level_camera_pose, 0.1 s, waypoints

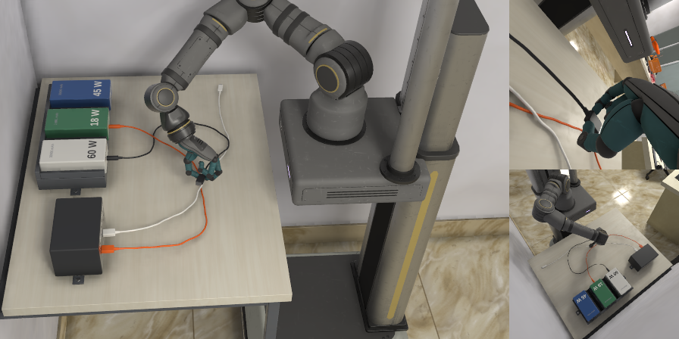R -64 1210 1190, -7 96 -28, 96 -1 -28, 6, tips 15 25 90, 15 51 91, 5 38 53. Base. Camera 1281, 3 70 71, 100 -5 0
R484803547493596472596499472006t500500500i500500500m500500500 B500500500

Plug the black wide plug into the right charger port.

R472801536482596477572497430000t501509496i501493496 B501500501
